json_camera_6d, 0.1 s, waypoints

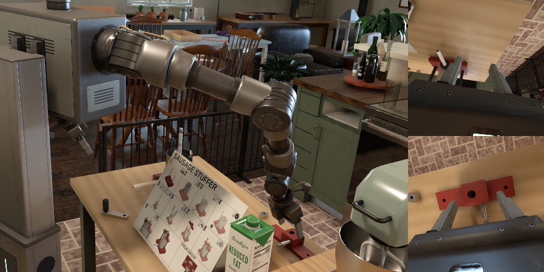R 284 300 1442, 29 79 54, 52 34 -78, 80. L -447 47 1684, 39 76 52, -43 -35 83, 56. Base. Camera 852, 7 -93 -36
{"right": {"position": [0.284, 0.300, 1.442], "rotation": [0.803, -0.508, 0.310, 0.518, 0.340, -0.785], "gripper": 0.080}, "left": {"position": [-0.447, 0.047, 1.684], "rotation": [-0.815, 0.549, -0.186, -0.426, -0.349, 0.835], "gripper": 0.056}, "base": [0.000, 0.000, 0.000]}

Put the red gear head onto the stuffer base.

{"right": {"position": [0.284, 0.301, 1.443], "rotation": [0.805, -0.504, 0.312, 0.519, 0.343, -0.783], "gripper": 0.080}, "left": {"position": [-0.447, 0.047, 1.685], "rotation": [-0.815, 0.549, -0.186, -0.426, -0.349, 0.835], "gripper": 0.056}, "base": [0.000, 0.000, -0.001]}
